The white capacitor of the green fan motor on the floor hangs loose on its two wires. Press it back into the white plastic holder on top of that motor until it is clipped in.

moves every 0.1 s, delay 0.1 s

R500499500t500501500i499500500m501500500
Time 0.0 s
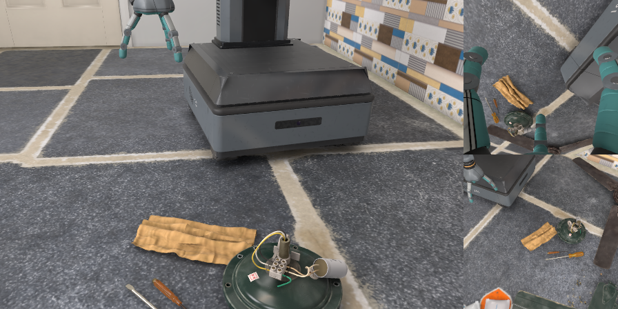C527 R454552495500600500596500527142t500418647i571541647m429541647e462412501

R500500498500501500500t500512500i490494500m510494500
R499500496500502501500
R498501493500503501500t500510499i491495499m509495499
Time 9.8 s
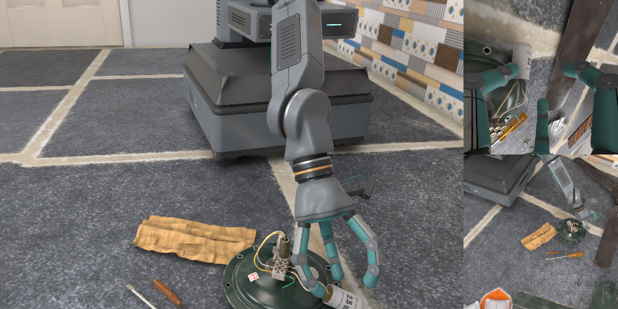C527 R540605360524583449484451414066t500459647i536521647m468525647e528508456

R495492512m496495500
hold
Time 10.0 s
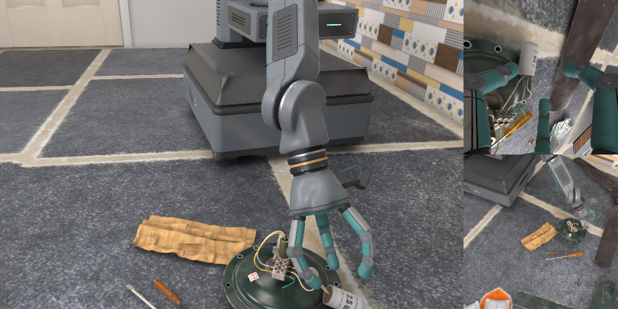C527 R538604363525585454484457411067t500459647i536521647m467525647e527504456

R499497503502500500500
hold
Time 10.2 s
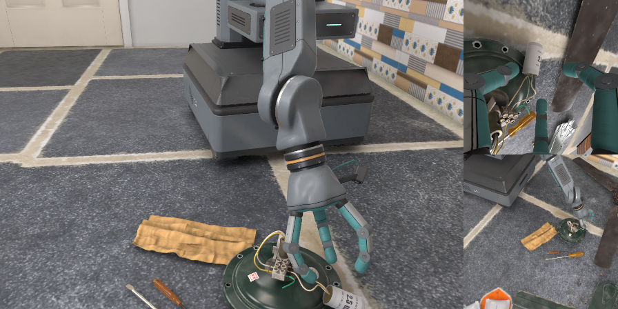C527 R538603365526586457484460410067t500459647i536521647m465521647e526503455

R500499501
hold
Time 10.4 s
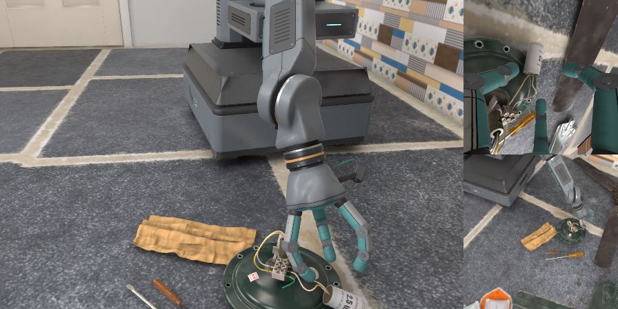C527 R538603365526587457484460410067t500459647i536521647m464521647e526503455

R501499500
R505500497499500501500
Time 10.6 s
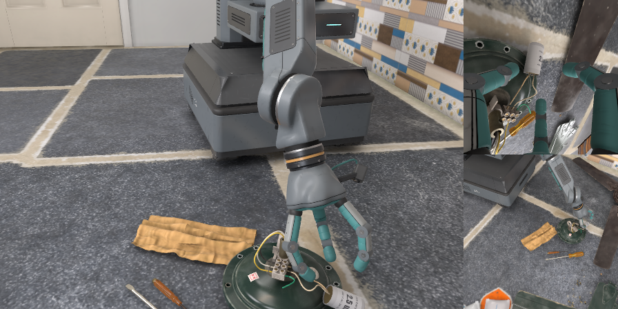C527 R538603365526587458484461410067t500459647i536521647m464521647e526503455

R511501494497499503500
R518505490495498505500
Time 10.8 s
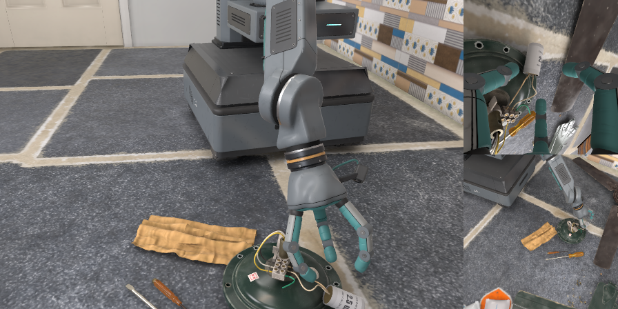C527 R538603365526587457484460410067t500459647i536521647m464521647e526503456

R523508488493498506500
R525515488492498507500
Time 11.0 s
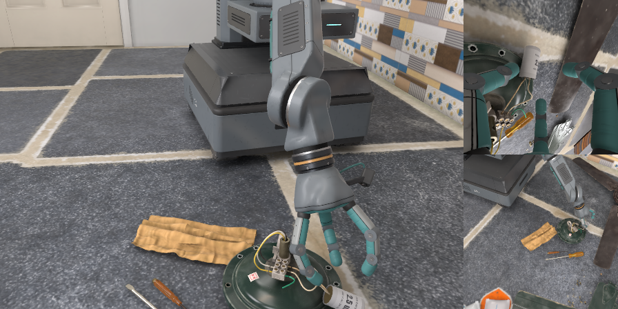C527 R541604363524586455486457411067t500459647i536521647m464521647e528504456

R522520490492498506500
R516522494492499504500
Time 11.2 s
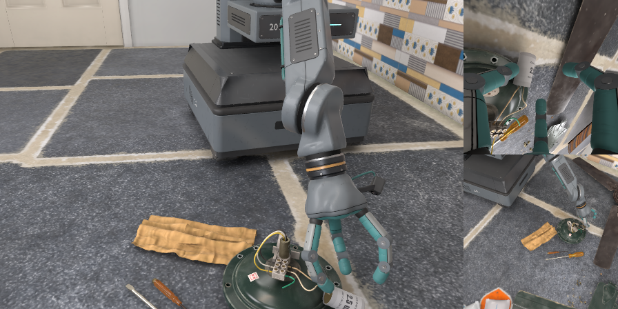C527 R546607361521585451490452413067t500459647i536521647m464521647e533510457

R508522498494500503500t500501500i499499500m501499500
R503518501495500501500t500505499i494497499m506496499
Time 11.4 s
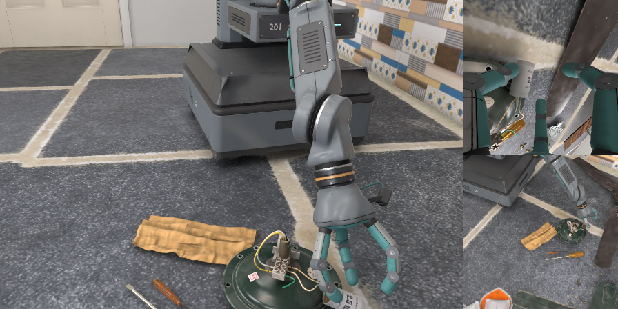C527 R547610360520584449491450414067t500459647i536521647m464521647e534513457

R500514503t500503500i497498500m503498500
R497507504500501499500t500507499i492495498m508495498
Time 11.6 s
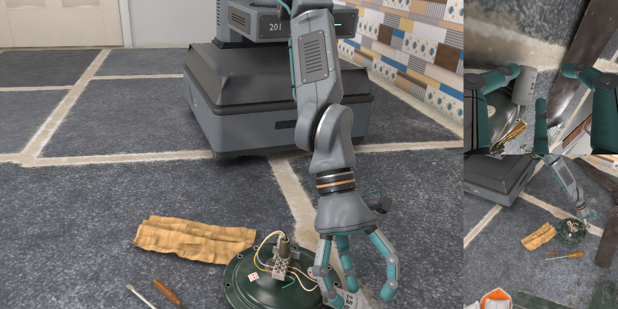C527 R548613360519583447491448415060t500462646i533519646m467519646e535516458

R495503505503502498500t500502500i498499500m501499500
R494499505504502497500t500505499i494496499m506496499
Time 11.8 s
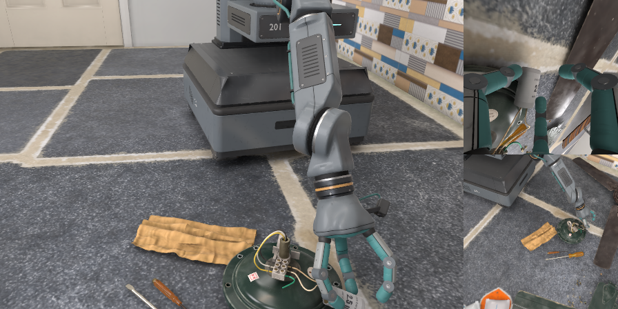C527 R547614361519583447490448415053t500465646i530517646m470517646e534517459

R493498505504501498500t500502501i500500501m500500501
R493498505504499499500t500505499i494497499m506497499
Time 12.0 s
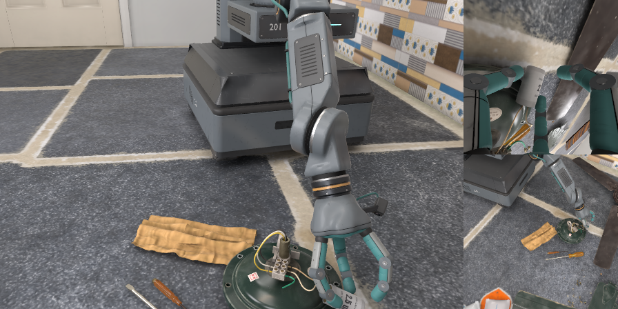C527 R546614361520583448489450414050t500466646i528516646m472516646e534517459

R493499505t500511497i487493496m513492496
R494499505503498502500t500499501i501501501m498500501
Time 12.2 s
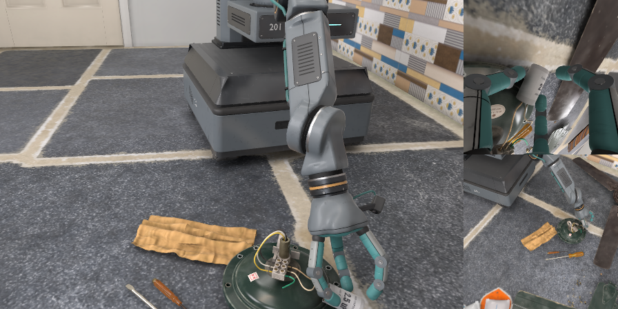C527 R545614362520584450489452413045t500469646i526515645m474516646e533517458

R495499504t500495502m493503502
R497499503502499502500m489504503
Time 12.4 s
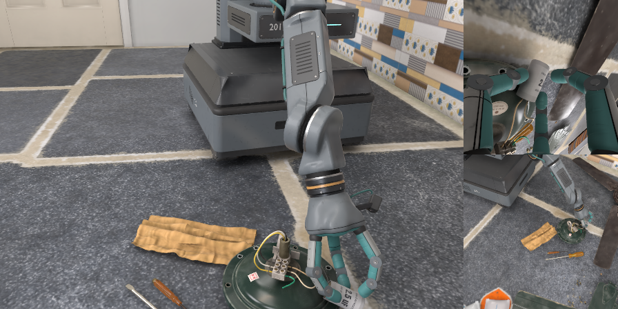C527 R545614363520585452490453412039t500471646i523513645m477515645e532517458

Rm492502501
Ri502501500
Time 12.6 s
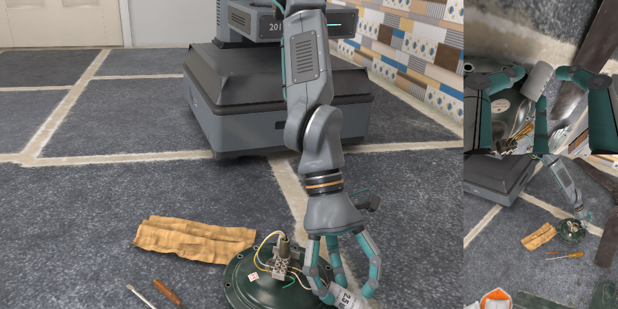C527 R544615364519586453491454412051t500467647i528516647m470517647e532516458

Rm500500499
Rm503499500
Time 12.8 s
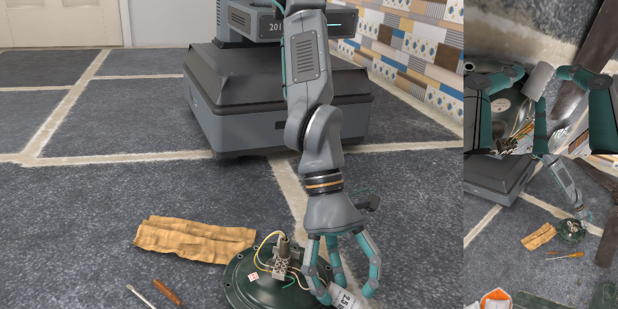C527 R544615364519586453491454412053t500466647i529517647m468518647e532516458

Rm503499500
Rm502499500
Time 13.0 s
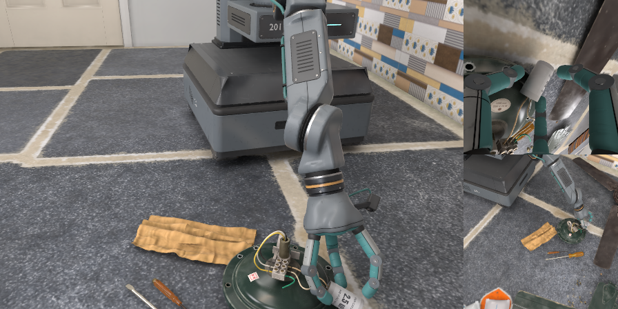C527 R544615364519586453491454412052t500466647i529517647m470517647e532516458

hold
hold
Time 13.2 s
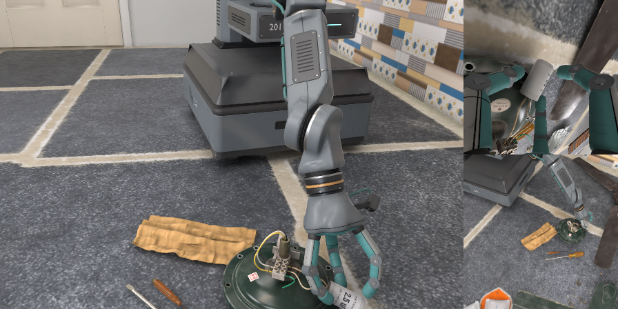C527 R544615364519586453491454412051t500466647i529517647m471517647e532516458

hold
R501499500499497499500
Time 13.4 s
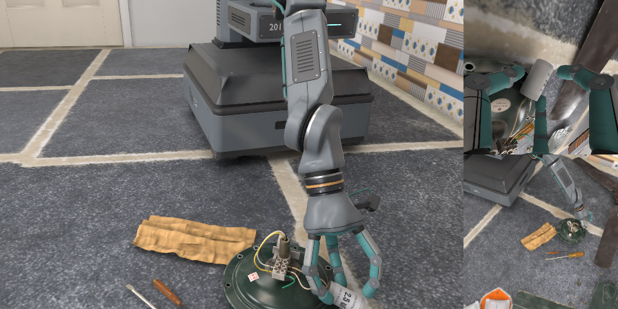C527 R544615364519586453491454412051t500466647i529517647m471517647e532516458

R502499500498495498500
R502499501498493497500
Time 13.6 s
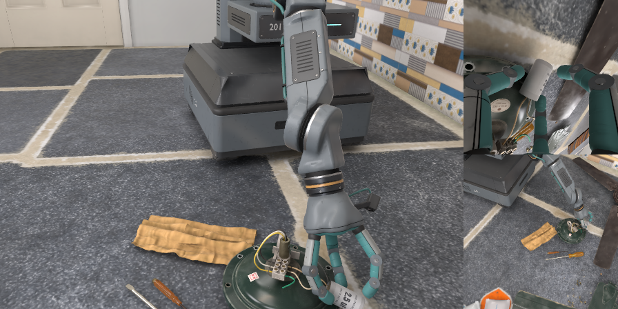C527 R544615364521586453493453412051t500466647i529517647m471517647e532517458

R502499502498492497500t500502500i499499500m501499500
R500499503498492497500t500505498i495497498m506497498
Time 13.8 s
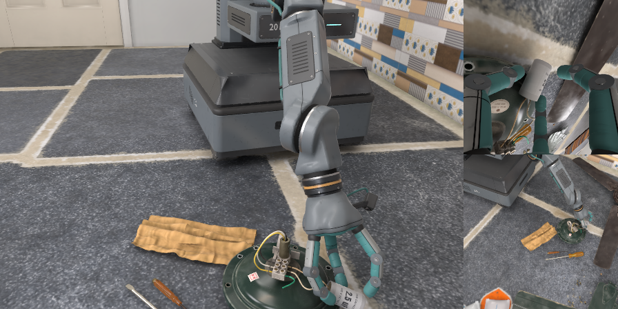C527 R544614364523585453495453412051t500466647i529517647m471517647e531517458

R498499504498492497500t500504500i497498500m503498500
R496499504498493497500t500506498i493496498m508496498
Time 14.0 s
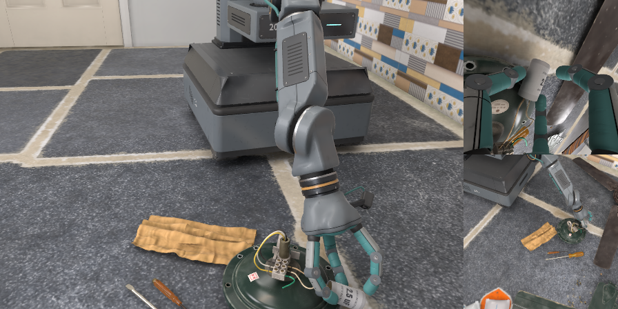C527 R545614364527584453498452412045t500470646i527515646m474515646e530517459

R495498503499494498500t500512496i485492494m514491494
R496498502t500499501i501500501m499500501
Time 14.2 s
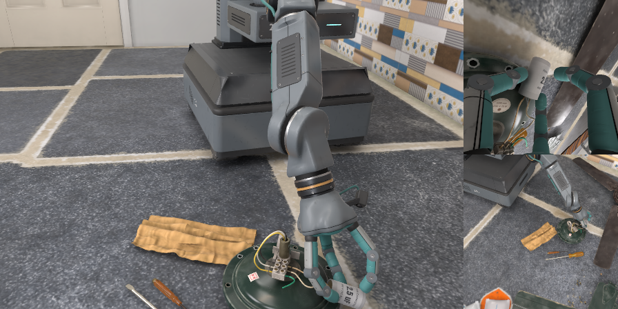C527 R544614365530583454501451413034t500474645i521512644m479513645e528517459

R497498502
Rt500496502m494501503
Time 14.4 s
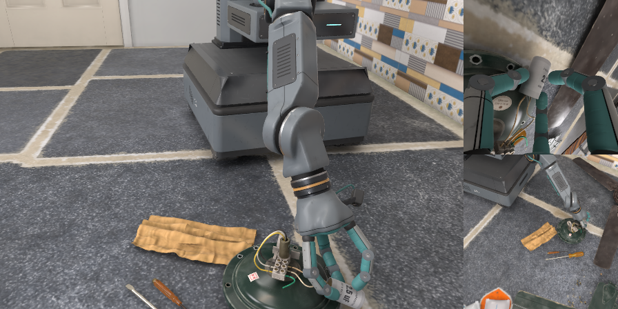C527 R544614365531583454502451413035t500473646i520511644m478514646e528518459

Rt500498500i503502501m495501501
hold
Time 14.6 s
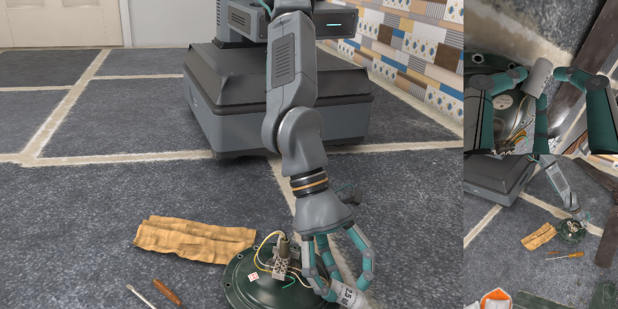C527 R543614365531583454502451413043t500470647i525514647m475515647e527517459

Rm498500500
Rt500501500m501499500
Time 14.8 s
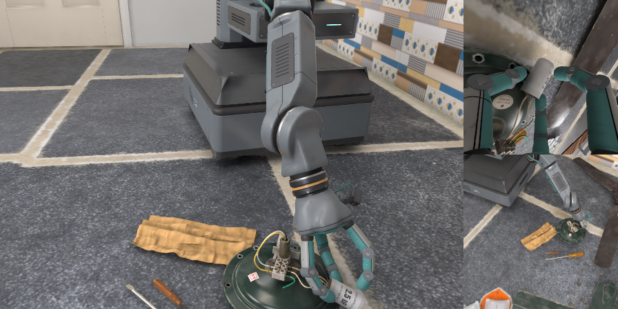C527 R543614365531583454502451413045t500470647i525514647m473516647e527517459

Rm502499499
Ri499500500
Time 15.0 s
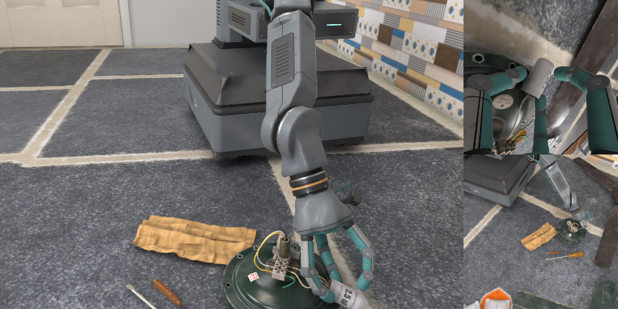C527 R543614365531583454502451413044t500470647i525514647m473515647e527517459

R500499500499497502500t500504499i494497498m507496498
R499499499499495504500t500508497i489494496m511494496
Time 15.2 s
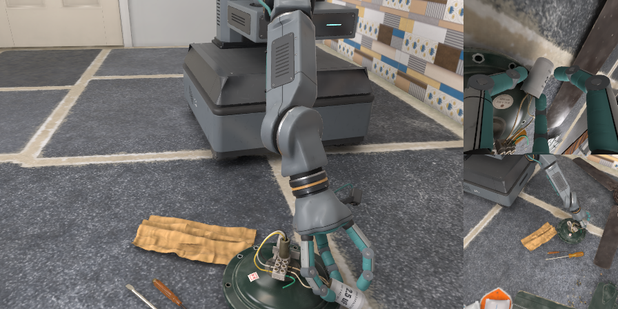C527 R543614365531583454502451413042t500471647i525514647m474515646e527517459

R499499499498492506500t500510497i487492495m513492495
R499499499498490507500t500498501i504502502m497501501
